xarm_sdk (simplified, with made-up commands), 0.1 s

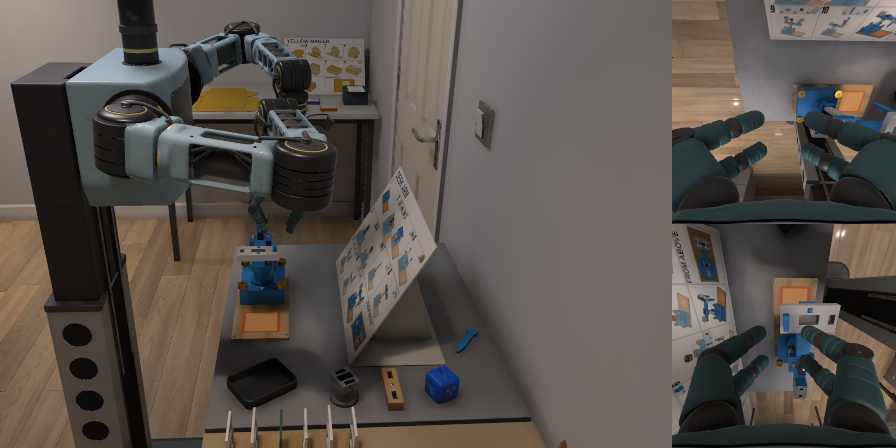R 288 -13 1036, -4 -3 -100, -100 -2 4, 35, tips 19 -26 131, 19 26 131, -19 26 131, -19 -26 131. L 325 200 1069, 0 0 -100, 0 -100 0, 34, tips 18 25 109, 19 -25 110, -19 -25 110, -19 25 109. Base. Camera 321 -1143 1572, 7 90 -43, 100 -7 2
right.set_servo_cartesian([288.3, -12.6, 1036.0, 177.9, -1.7, -88.7])
right.set_gripper_position(269)
right.move_thumb(18.7, -26.0, 131.4)
right.move_index(18.6, 25.5, 130.8)
right.move_middle(-18.6, 25.6, 130.9)
right.move_ring(-18.6, -25.6, 130.7)
left.set_servo_cartesian([324.6, 200.1, 1069.1, 179.9, 0.1, -0.2])
left.set_gripper_position(259)
left.move_thumb(18.4, 25.2, 109.5)
left.move_index(18.6, -25.0, 109.6)
left.move_middle(-18.6, -24.9, 109.5)
left.move_ring(-18.6, 25.0, 109.4)
base.move(0.0, 0.0, 0.0)

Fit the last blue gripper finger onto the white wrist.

right.set_servo_cartesian([286.3, -12.5, 1036.4, 177.9, -1.7, -88.7])
right.set_gripper_position(265)
right.move_index(18.6, 25.6, 131.2)
right.move_middle(-18.6, 25.7, 130.9)
right.move_ring(-18.6, -25.8, 130.7)
left.set_servo_cartesian([322.5, 200.0, 1070.0, 179.9, 0.1, -0.2])
left.set_gripper_position(262)
left.move_thumb(18.4, 25.0, 109.0)
left.move_index(18.6, -25.2, 109.3)
left.move_middle(-18.6, -24.3, 109.2)
left.move_ring(-18.6, 25.1, 109.1)
base.move(6.0, 0.0, 0.0)
